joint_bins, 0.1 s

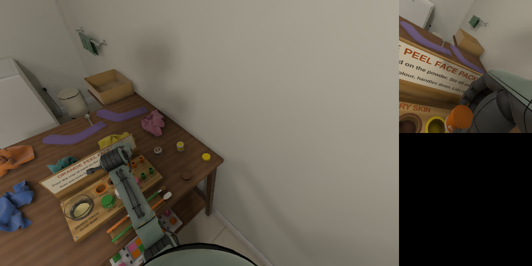R joints -36 22 101 -13 -77 17, 622 365 124, 15 7 -99, 94 29 17, 39, tips 20 25 149, 31 84 150, 8 83 150, -13 51 67. Torso joints 630. Base. Head 0 44. Camera 112 0 814, 72 0 -70, 0 -100 0

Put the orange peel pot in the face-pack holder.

120 132 123 125 120 134 54 128 128 128 128 128 128 128 128 128 128 128 128 128 128 128 128 128 128
